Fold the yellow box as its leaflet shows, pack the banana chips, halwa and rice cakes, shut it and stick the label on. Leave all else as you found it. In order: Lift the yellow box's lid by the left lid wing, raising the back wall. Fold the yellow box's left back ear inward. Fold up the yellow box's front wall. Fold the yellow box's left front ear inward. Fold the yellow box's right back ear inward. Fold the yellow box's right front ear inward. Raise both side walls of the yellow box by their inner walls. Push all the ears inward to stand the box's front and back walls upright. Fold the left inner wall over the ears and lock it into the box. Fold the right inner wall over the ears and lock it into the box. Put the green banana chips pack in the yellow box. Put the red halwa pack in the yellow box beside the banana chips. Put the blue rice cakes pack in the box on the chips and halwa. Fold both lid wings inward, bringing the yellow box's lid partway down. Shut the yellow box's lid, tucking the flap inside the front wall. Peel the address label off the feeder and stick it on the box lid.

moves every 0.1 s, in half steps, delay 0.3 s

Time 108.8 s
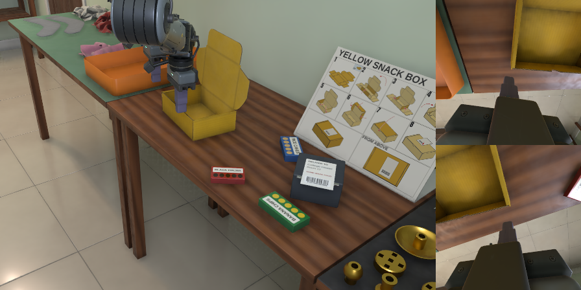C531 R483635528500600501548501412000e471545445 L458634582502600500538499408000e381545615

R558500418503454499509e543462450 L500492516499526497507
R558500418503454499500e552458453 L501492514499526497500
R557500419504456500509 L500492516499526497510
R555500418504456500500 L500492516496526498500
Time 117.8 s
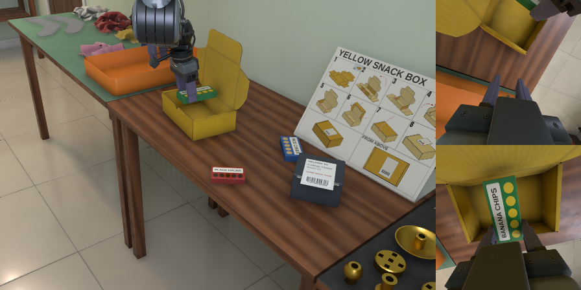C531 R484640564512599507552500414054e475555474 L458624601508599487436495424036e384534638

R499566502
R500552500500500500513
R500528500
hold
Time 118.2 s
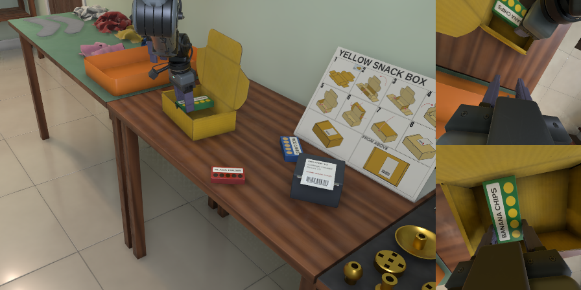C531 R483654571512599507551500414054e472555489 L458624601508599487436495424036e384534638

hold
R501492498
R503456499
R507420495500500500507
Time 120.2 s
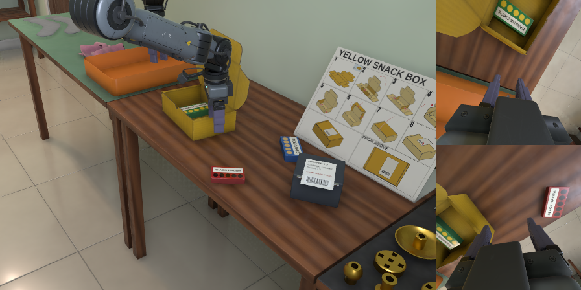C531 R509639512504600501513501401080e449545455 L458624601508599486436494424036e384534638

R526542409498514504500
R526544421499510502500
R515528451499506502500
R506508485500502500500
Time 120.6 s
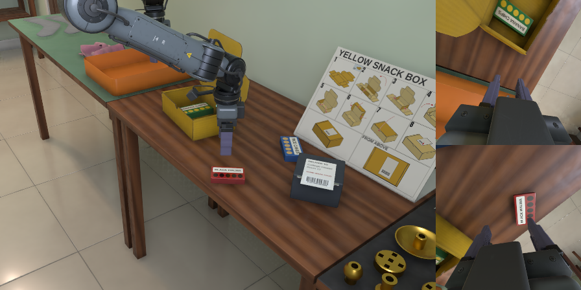C531 R515645494501600500502500400080e444544459 L458624601508599487436494424036e384534638

R500500500
hold
R501504498
R497528494
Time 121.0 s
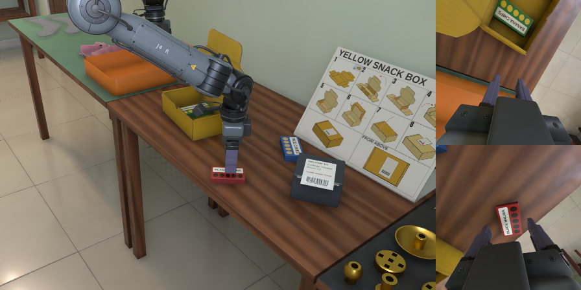C531 R518650486500600500499500400080e446546462 L458624601508599487436495424036e384534638

R494550490500502500497
R495550493
R499536497
R500520500
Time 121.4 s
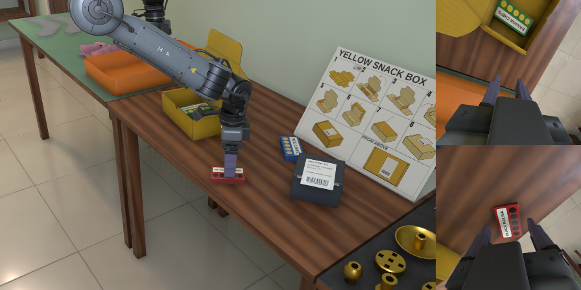C531 R517654484500600500498500400080e447546461 L458624601508599487436495424036e384534638

hold
R500500500500500500497
hold
R500500500500500500497
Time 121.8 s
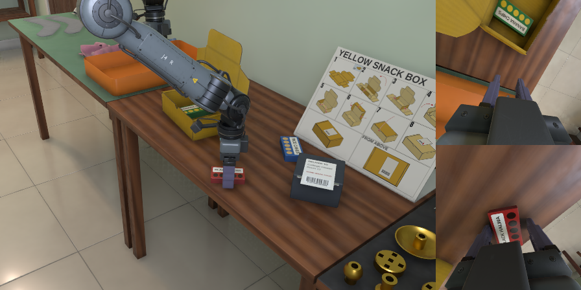C531 R517661484500600500498500400077e451548462 L458624601508599487436495424036e384534638

hold
R500500500500500500497
hold
R500500500500500500497
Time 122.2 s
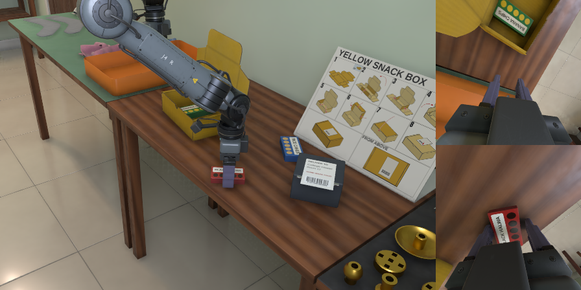C531 R517661484500600500498500400071e451548462 L458624601508599487436495424036e384534638

hold
R500500500500500500497
hold
R500500500500500500497
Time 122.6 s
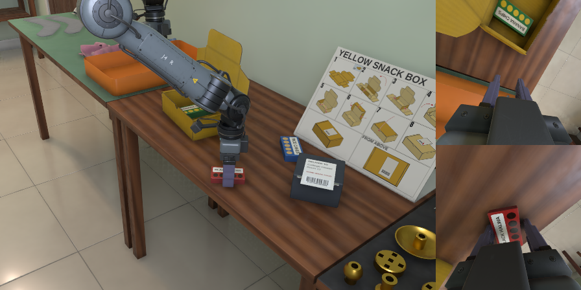C531 R517661484500600500498500400065e451548462 L458624601508599487436495424036e384534638

hold
R500500500500500500497
hold
R500500500500500500497
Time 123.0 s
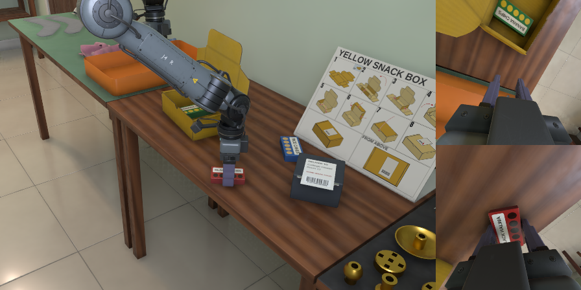C531 R517661484500600500498500400059e451548462 L458624601508599487436495424036e384534638

hold
R500500500500500500497
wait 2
R500496500
R500476500
R500454500
R500438500
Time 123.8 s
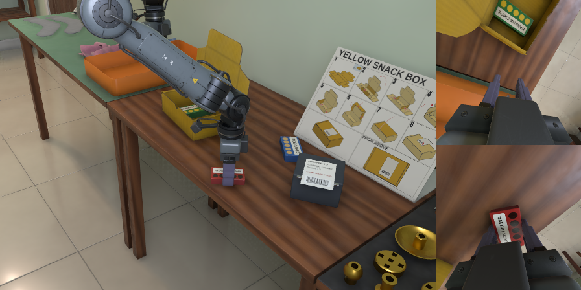C531 R517660484500600500498500400054e451548462 L458624601508599487436495424036e384534638

R500432500
R501456498
R501486498
hold
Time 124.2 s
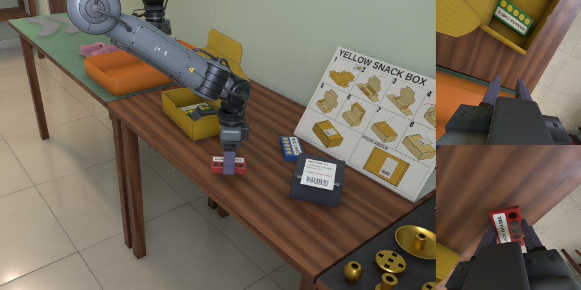C531 R517650484500600500498500400054e446546461 L458624601508599487436494424036e384534638

hold
hold
R491476538500494500500
R481456578500486500500
R475462598500480500500
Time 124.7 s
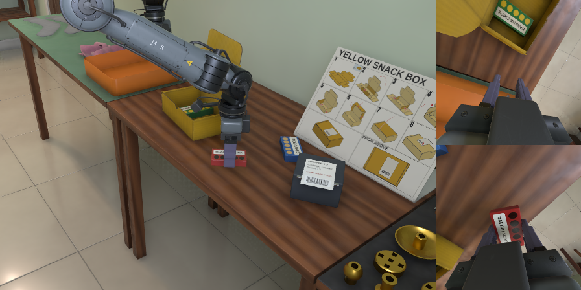C531 R517646484500600500498500400054e443545462 L458624601508599487436495424036e384534638

R476480600500476500500
R475490602500472500500e553512474
R473496606500472500500e563518484
R473500606500472500500e564522503
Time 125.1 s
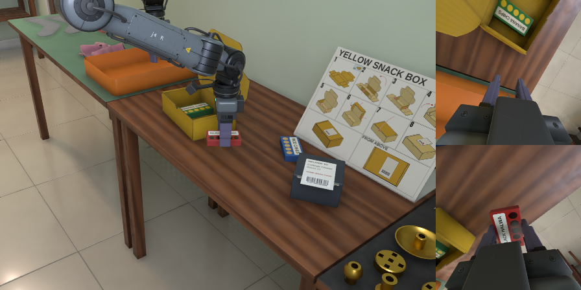C531 R512639500500600500509500400054e443544459 L458624601508599487436495424036e384534638

R472498607502472501500e562524520
R473498606502472501500e559524534
R474500604500472500500
R476504605500476500500
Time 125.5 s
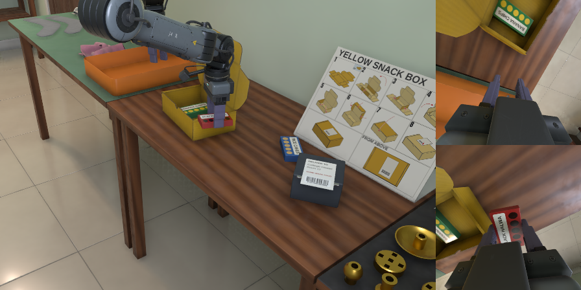C531 R506638524500600500531499405054e456547456 L458624601508599487436495424036e384534638

R479512602502482501500
R485528587
R492546566500496500500
R497562539
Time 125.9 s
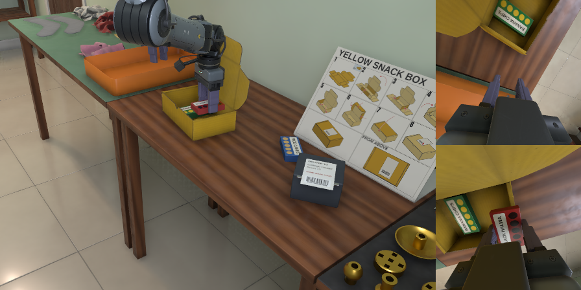C531 R501639547501600500548499412054e469553465 L458624601508599487436495424036e384534638

R500570516502500501500
R499564502
R500550500500500500513
R500526500
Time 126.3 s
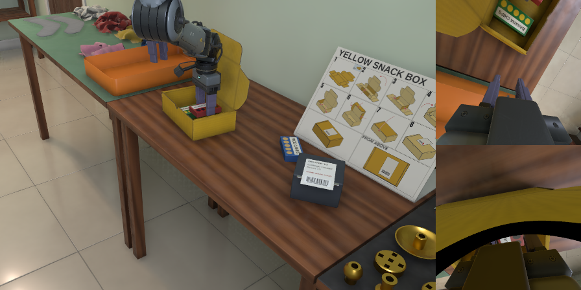C531 R499651559500600499551499414054e475555481 L458624601508599487436495424036e384534638

hold
R499500497
hold
hold
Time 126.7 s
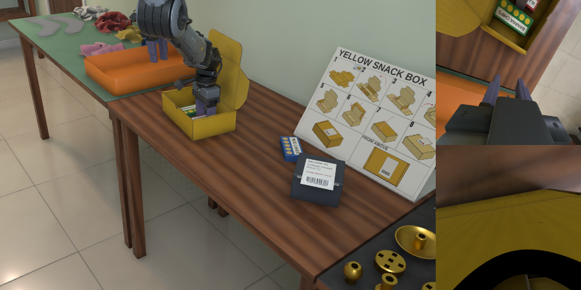C531 R499660559500600500551499414059e476555487 L458624601508599487436495424036e384534638

R500492500
R501456498
R502420492500500500508
R509412471
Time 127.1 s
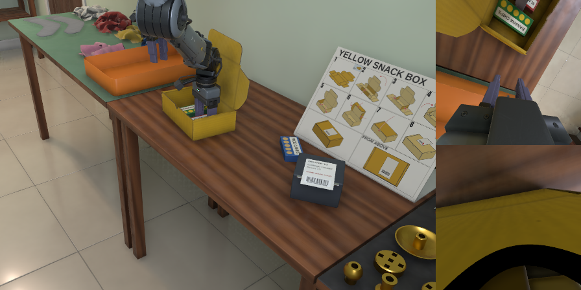C531 R499659559500600500551500414067e476555487 L458624601508599487436495424036e384534638

R518424450500496500513
R531448433500486500500
R542468421500474500500
R555486414500464500500
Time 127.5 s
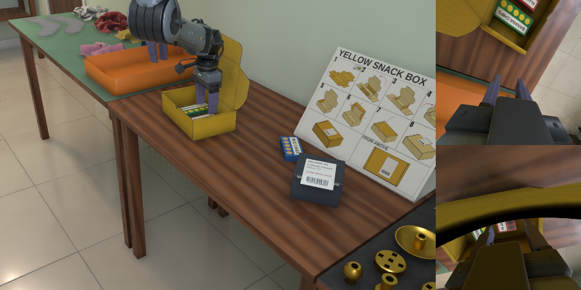C531 R501642553500600500552500415075e472554474 L458624601508599486436494424036e384534638

R564500414500456500500
R568506420498452499500
R572504430498450499500
R583504447499452502500
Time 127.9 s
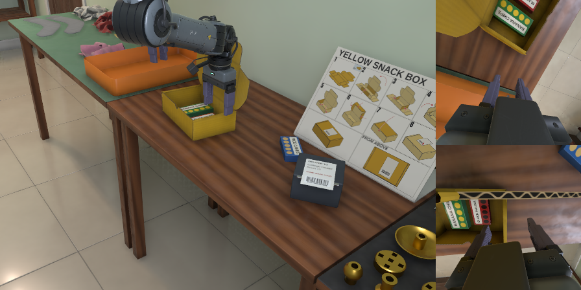C531 R513638535500600501573500431080e468552463 L458624601508599486436494424036e384534638

R592504468500454500500
R601504486500454500500
R604508492498456499500e593502525
R602518496500462500500
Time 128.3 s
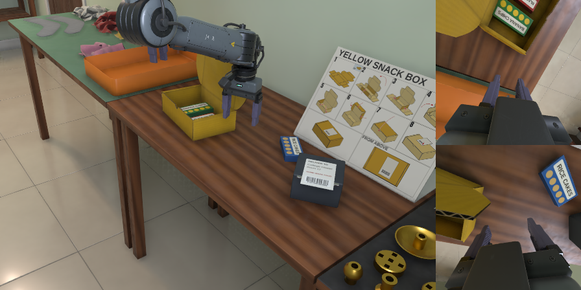C531 R528639524500600500591500458080e472552462 L458624601508599487436494424036e384534638

R599530494500468500500
R593542495500474500500
R586546496500480500500
R554528497500490500500
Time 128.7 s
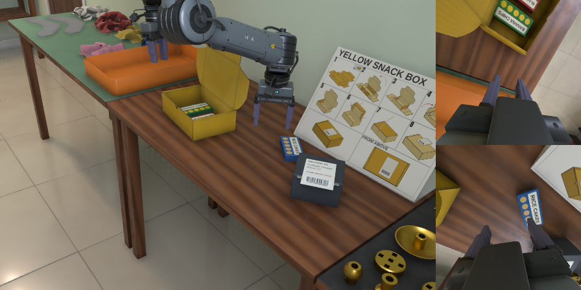C531 R553643522500600500600500492080e496552469 L458624601508599487436495424036e384534638

hold
R496502498
hold
R503504499
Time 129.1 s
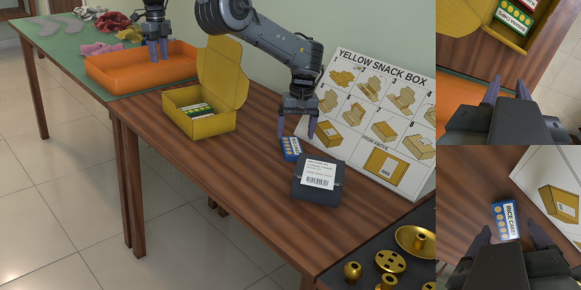C531 R566649522499600500600501502080e509548475 L458624601508599487436495424036e384534638

R503528495
R503550490500500500497
R502550492
R501536498
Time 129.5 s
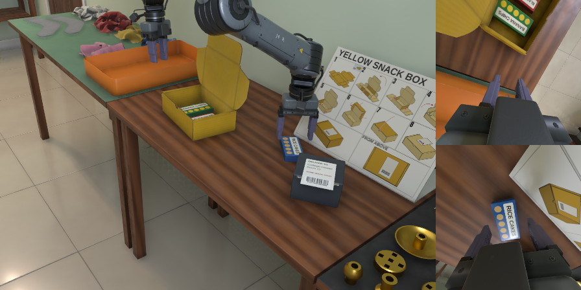C531 R566651521500600500600500501080e509548475 L458624601508599487436495424036e384534638

R500518500
R500506500499498497497
hold
R500500500500500500497
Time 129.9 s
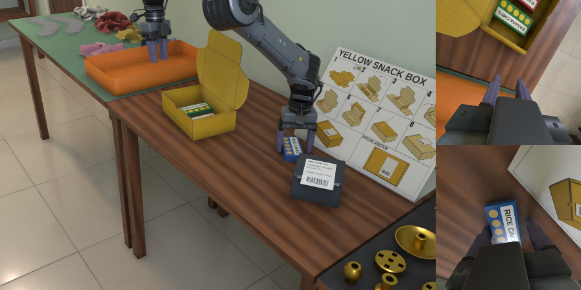C531 R566660520499600500600501501077e513547480 L458624601508599487436495424036e384534638

hold
R500500500500500500497
hold
R500500500500500500497
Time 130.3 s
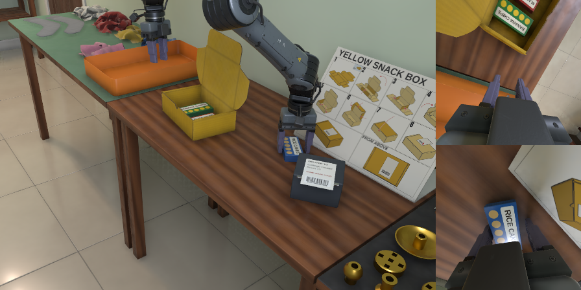C531 R566661520500600500600500502071e513547480 L458624601508599487436495424036e384534638

hold
R500500500500500500497
hold
R500500500500500500497
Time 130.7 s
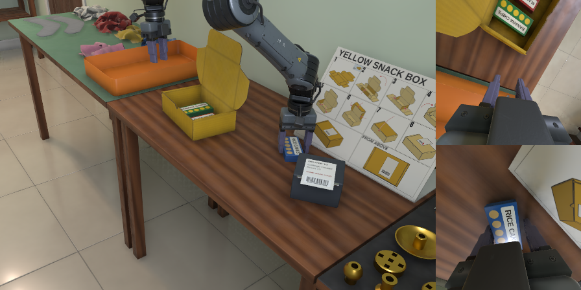C531 R566661520500600500600500502065e513547480 L458624601508599487436495424036e384534638

hold
R500500500500500500497
hold
R500500500500500500497
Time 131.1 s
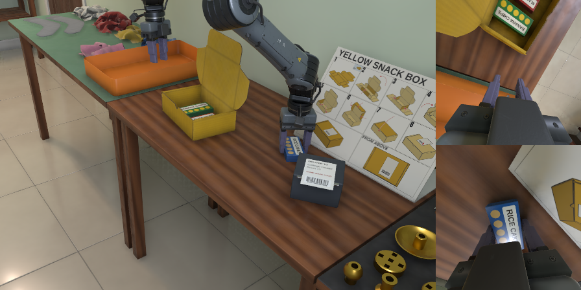C531 R566661520500600500600500502059e513547480 L458624601508599487436495424036e384534638

hold
R500500500500500500497
hold
R500496500
R500478500
R500456500
R501436498
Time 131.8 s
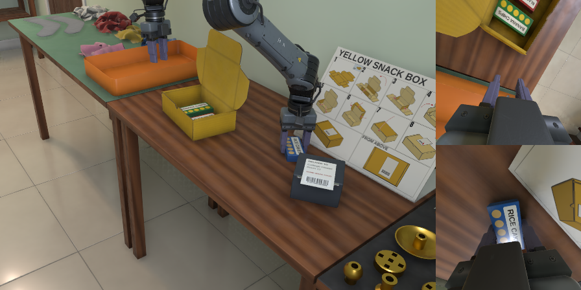C531 R566661520500600500600500502054e513547481 L458624601508599487436495424036e384534638

R500430500
R501456498
R500486500
hold
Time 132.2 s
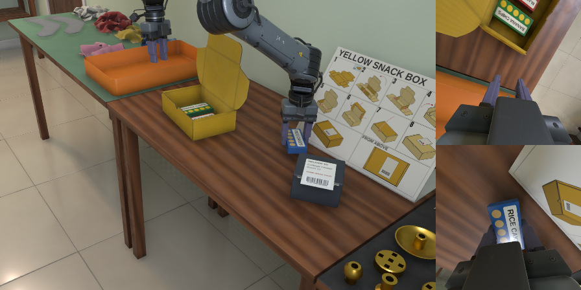C531 R566650520501600500600499502054e508548473 L458624601508599486436494424036e384534638

hold
hold
hold
R454492505500492500500
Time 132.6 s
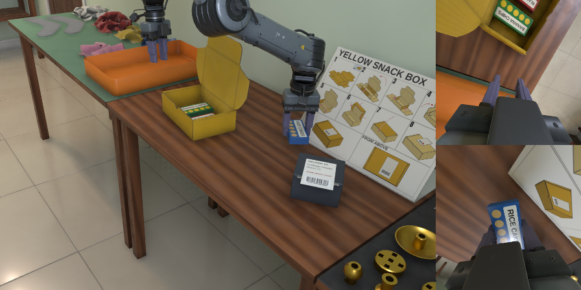C531 R566646520500600500600500502054e508548472 L458624601508599487436495424036e384534638

R409484508500486500500
R387486508500482500500
R393484509500482500500
R398482509500482500500
R397482511499482502500
